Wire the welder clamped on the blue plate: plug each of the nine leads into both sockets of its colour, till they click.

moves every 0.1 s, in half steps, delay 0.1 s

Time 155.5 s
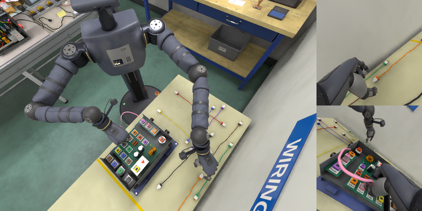C564 R446684294508600502577495437000t515539625i516553626m506545562r490543556l478542551e344647319 L538699250486597480436507577032t515485624i515421625m507456574r490460566l479461559e535651359

L509536481497476502500
L506526488498484501500
L503514493500492500500
L502506499500496500500
hold
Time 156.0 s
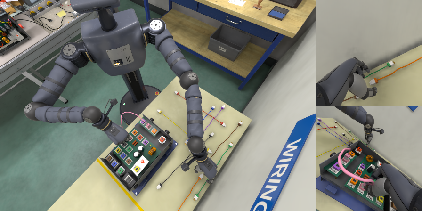C564 R446684294508600502577495437000t515539625i516553626m506545562r490543556l478542551e344647319 L540707246487597477425505566032t515485624i515421625m507456574r490460566l479461559e528653355

hold
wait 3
L500502500t500496500i500504500
Rt500508497i501492497m500500503r500499502l500499501 L501508502t500488500i500512500
R497494500t500498499i500504499m500499506r500499503l501499503 L500518503t500488500i500512500
R497490500t500491500i498515501m500499510r500498508l501498507 L501522504500502500500t500489500i500513500
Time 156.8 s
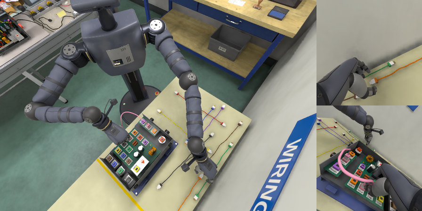C564 R446684294508600502577495437000t515538625i516552626m506545564r490542557l478541552e344647319 L541708247487597477424505565021t515478624i515428626m507456574r490460566l479461559e527654355

R496480495t500489500i499513499m500499508r500499505l500499504 L500524503t500490500i501512500
R493470493i499510499m500500505 L501522502t500491500i500506500
R489452488t500497500i500503499r500500502l500500502 L500514500t500497500i500505500
R489436488i499500500l501499503 L500508500i500504499
R493418490i500499500r500500502 Lt501495498i502509497m500500499r500500499l500500499
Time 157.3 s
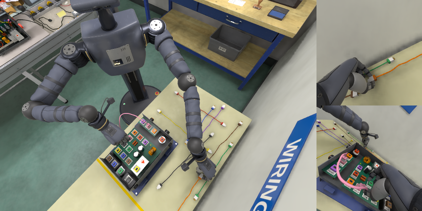C564 R444675292508600501577494437012t515528624i515566625m506544574r490541564l478539558e343643318 L541713247487596477425506566005t515468625i515440626m507456574r490460566l479461559e526656355

R496406491r500500502e507452493 Lt501491497i502512496m500500497r500500497l500500497
R497398492r500499501 Lt501489497i502512496
R495396494r500499501 Lt501489497i502512496m500500497r500500497l501500497
R494406492 Lm500500497r500500497
R493420490 Lm500500497r500500497l501499498
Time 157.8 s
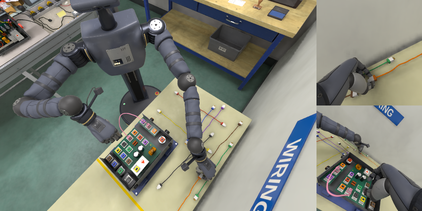C564 R443648290508600501577494437011t515528624i515565625m506544574r490540566l479538559e346630316 L541713247487596477425506566004t515468624i516442626m507456570r490460562l479461556e526656354

R493444490
R495466494 Lm500500497r500500497l500500498
R499486496
Lm500500497r500499497l500500498
hold
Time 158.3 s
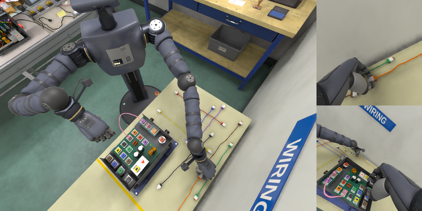C564 R441637288508600502577495437011t515528624i515565625m506544574r490540566l479539559e348627316 L541713247487597477425505566004t515468624i516442626m507456566r490460558l479460553e526656355

Lm500499497l500499499
hold
Lr499499499l500499499
R500502497
hold
Lt502489497r500498499l500499500
hold
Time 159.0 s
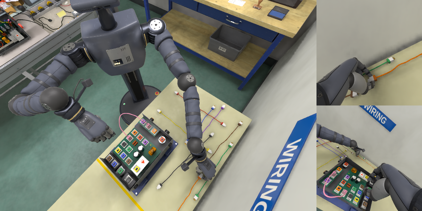C564 R441637288508600501577495437011t515528624i515565625m506544574r490540566l479539559e348627316 L541713247487597477425505566004t515468624i516442626m507455563r490457556l478458551e526656355

hold
R510500493503498500500 L503502500
R524500485504494499500 L502496499
R545502477508486497500 L500484497
R562500470512478496500 L500468497499502498500
R578500461516474496500 L499456496496504498500
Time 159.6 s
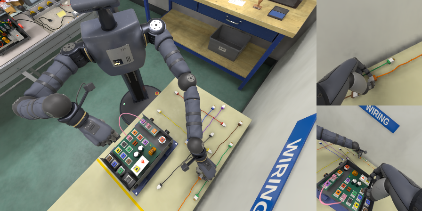C564 R450637284509599509583497445011t515528624i515565625m506544574r490540566l479539559e357627312 L541710247488597477425506566005t515468624i516442626m507455563r490457556l478458551e527655355

R587500457518472494500 L498448494498506497500e517474503
R584502459516474496500 L499438491498508497500e514468499
R570500464514478495500 L499426488496510495500e513466501
R548500475509484496500 L497414485494512492500e510464500
R528500487505490496500 L496406484494514492500e505460496
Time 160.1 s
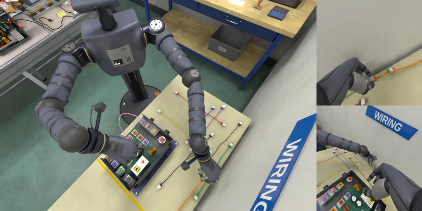C564 R470638274509596525594501465011t515528624i515565625m506544574r490540566l479539559e384626309 L540691244490596474431512572005t515468624i516442626m507455563r490457556l478458551e531647355

R511498495 L494398482494516492500e500456497
L493394480493518490500e496454495
L494394477490520490500e494452495
L495396479490520490500e489454491
L493396483492518489500
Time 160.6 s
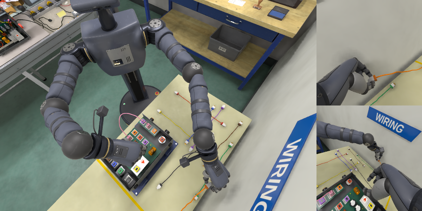C564 R472637274509596526594500466011t515528624i515565625m506544574r490540566l479539559e386626309 L539663238494595469446523581005t515468624i516442626m507455563r490457556l478458551e530634353

R500500500 L490396490492518489500
L489398498493516490500
L486398505493516493500
L484400512493514493500
L482400520494514492500
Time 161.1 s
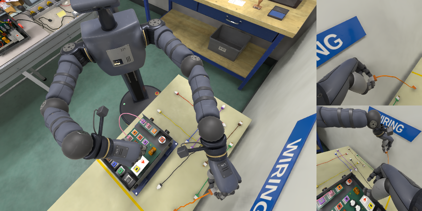C564 R472637273509596526594500466011t515528624i515565625m506544574r490540566l479539559e386626309 L536635238497593463462533586005t515468624i516442626m507455563r490457556l478458551e528623353

L480402527494512492500
L477404534495510494500e518456522
L475404540495510494500
L473404544496510495500
L472406547496510495500
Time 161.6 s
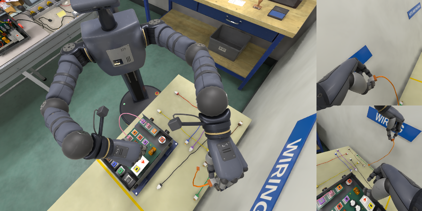C564 R472637274509596526594500466011t515528624i515565625m506544574r490540566l479539559e386626309 L530608247499591459473539588005t515468624i516442626m507455563r490457556l478458551e533612359

L472406547496510495500
L471406548496510495500
L469410549496510495500
L469414552496510495500e502458526
L469422557496508495500
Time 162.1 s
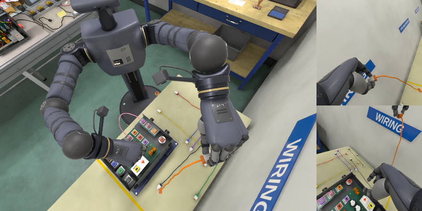C564 R472638273509596526594500466011t515528624i515565625m506544574r490540566l479539559e386626309 L521584260499590456483544588005t515468624i516442626m507455563r490457556l478458551e534601364

L466430562496508495500
L461438565496508495500
L459448569498508497500
L457454573498508497500
L456464576496508495500
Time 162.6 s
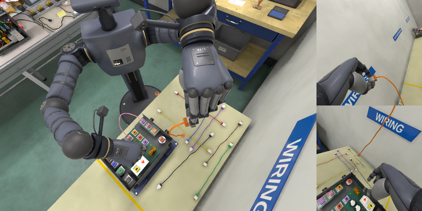C564 R472637274509596526594500466011t515528624i515565625m506544574r490540566l479539559e386626309 L511567278500588452492547588005t515468624i516442626m507455563r490457556l478458551e537594371

L456474576498508497500e521486532
L458482572499508498500
L461488565499506498500
L467492556499504498500
L471496548499504498500
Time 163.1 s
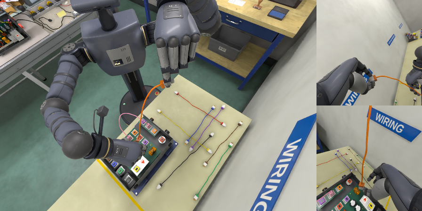C564 R472637274509596526594500466011t515528624i515565625m506544574r490540566l479539559e386626309 L500563297500587450498550587005t515468624i516442626m507455563r490457556l478458551e542592378

L476496539499504498500
L482496530
L488498521502502499500
L492498513
hold
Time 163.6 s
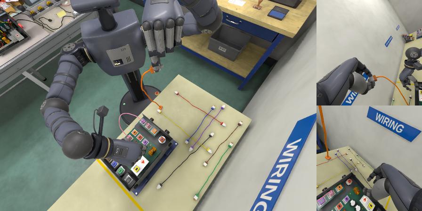C564 R472637274509596526594500466011t515528624i515565625m506544574r490540566l479539559e386626309 L496562305500587450501550587005t515468624i516442626m507455563r490457556l478458551e543591380

hold
hold
hold
hold
R500498503
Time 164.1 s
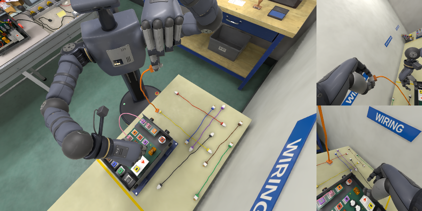C564 R472637274509596526594500466011t515528624i515565625m506544574r490540566l479539559e386626309 L496562305500587450501550587005t515468624i516442626m507455563r490457556l478458551e543591380

hold
hold
hold
hold
hold
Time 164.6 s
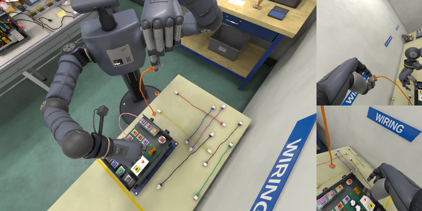C564 R472637274509596526594500466011t515528624i515565625m506544574r490540566l479539559e386626309 L496562304500587450501550587005t515468624i516442626m507455563r490457556l478458551e543591380

hold
hold
hold
hold
hold
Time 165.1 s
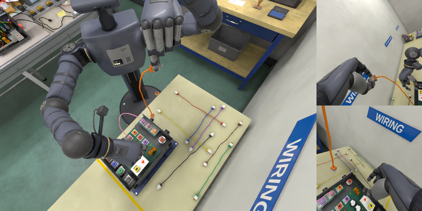C564 R472637274509596526594500466011t515528624i515565625m506544574r490540566l479539559e386626309 L496562304500587450501550587005t515468624i516442626m507455563r490457556l478458551e543591380

hold
hold
hold
hold
hold
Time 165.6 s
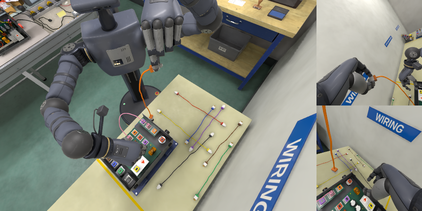C564 R472637274509596526594500466011t515528624i515565625m506544574r490540566l479539559e386626309 L496562304500587450501550587005t515468624i516442626m507455563r490457556l478458551e543591380

hold
hold
hold
hold
hold
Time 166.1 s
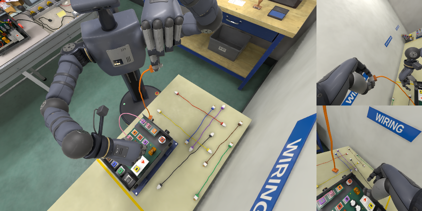C564 R472637274509596526594500466011t515528624i515565625m506544574r490540566l479539559e386626309 L496562304500587450501550587005t515468624i516442626m507455563r490457556l478458551e543591380

hold
hold
hold
hold
hold
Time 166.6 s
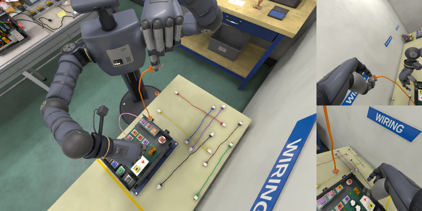C564 R472637274509596526594500466011t515528624i515565625m506544574r490540566l479539559e386626309 L496562304500587450501550587005t515468624i516442626m507455563r490457556l478458551e543591380

hold
hold
hold
R501500509
R505500524
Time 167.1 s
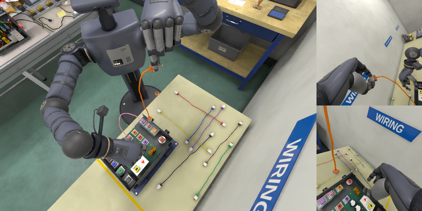C564 R472637275509596526594500466011t515528624i515565625m506544574r490540566l479539559e386626309 L496562304500587450501550587005t515468624i516442626m507455563r490457556l478458551e543591380

R510500542500500497500e483506497
R515500556e477504499
R518502563502500496500 Lt503488496i501511496
R519502568502500496500
R521500566502500496500
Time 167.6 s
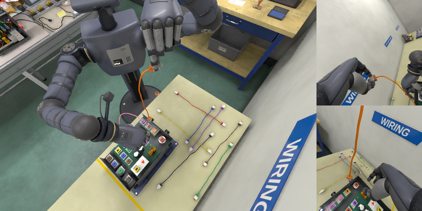C564 R476638289512596527594498466011t515528624i515565625m506544574r490540566l479539559e381628309 L496562305500587450501550587004t516467624i516442625m507455563r490457556l478458551e543591380

R518498563
R516498553500500497500 Lt501489497
R512498541
R508498524
R504500512
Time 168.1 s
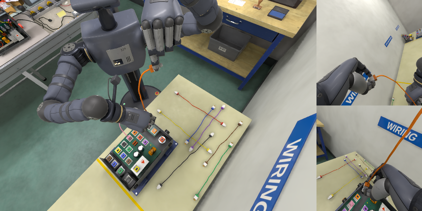C564 R480637302514595527594496466011t515528624i515565625m506544574r490540566l479539559e380629309 L496562305500587450501550587005t517468624i516442625m507455563r490457556l478458551e543591380

hold
hold
hold
Lt500489497
hold
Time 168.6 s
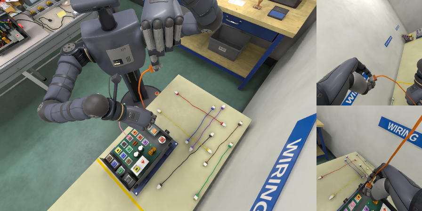C564 R480637302514595527594496466011t515528624i515565625m506544574r490540566l479539559e380629309 L496562304500587450501550587005t516468624i516442625m507455563r490457556l478458551e543591380

hold
R499498498498498497500t500505500i500497501
R499498496496496495500
R498500494496494495500t499505500i500495500
R498500494497492492500t500505500i501493500
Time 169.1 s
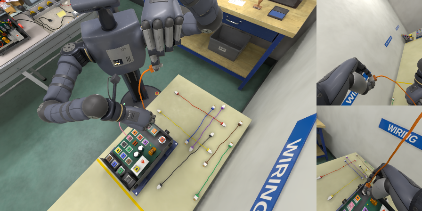C564 R480637302516595525595493469005t515533625i515562626m506544574r490540566l479539559e380630309 L496562305500587450501550587005t516468624i516442625m507455563r490457556l478458551e543591380

R498500494497492492500t500505500i501493500
Rt500505500i501494500
R499500498499498498500t500505500i501493499
Rt500505500i501493499
Rt500506500
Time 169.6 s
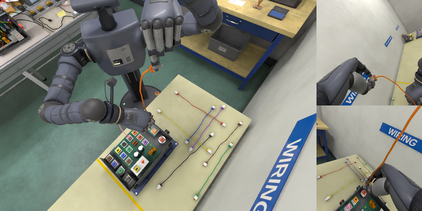C564 R480637301518595524596488473000t515538625i517554626m506544574r490540566l479539559e379632309 L496562305500587450501550587005t516468624i516442625m507455563r490457556l478458551e543591380

Rt500508499i501493498
hold
Rt500507498i501492498
R501502502t500511496i501487496m500500498r500501498l500501498 L501504502
R501506502501502502500t501515494i503484494m500500497r500500497l501500497 L506510501497502500500
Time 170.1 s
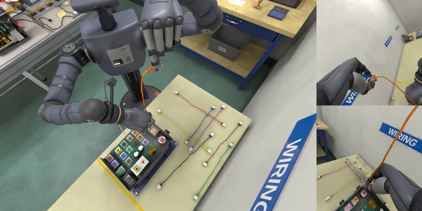C564 R480637301518595524596488473000t515540626i516553626m506544573r490540566l479539559e379632309 L496562305500587450501550587005t516468624i516442625m507455563r490457556l478458551e543591380

R501514502501506504500i503485494m500500497r500500497l501500497 L514526502t500488497
R500520500501508504500m500500497r500500497l501500497 L525542504496504501500
R502528499502512503500m500500497r500500497 L536558506494508502500e551554527
R503534500504514505500m500500497r500500497l500500498 L542568507493508500500e557564535
R504536502502516506500m500500497r500500497l500500498 L544574506493508500500e555568539
